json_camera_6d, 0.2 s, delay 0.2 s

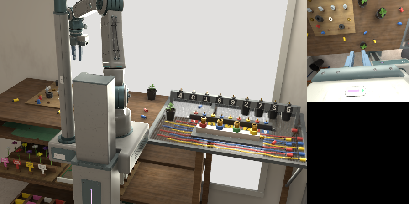R -387 -226 2075, -2 92 40, 97 12 -22, 22. Base. Camera 962, 3 -92 -40
{"arm": {"position": [-0.387, -0.226, 2.075], "rotation": [0.253, -0.381, 0.889, 0.967, 0.117, -0.225], "gripper": 0.022}, "base": [0.000, 0.000, 0.000]}

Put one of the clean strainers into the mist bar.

{"arm": {"position": [-0.392, -0.198, 2.170], "rotation": [0.254, -0.385, 0.887, 0.967, 0.122, -0.224], "gripper": 0.022}, "base": [0.000, 0.000, 0.000]}
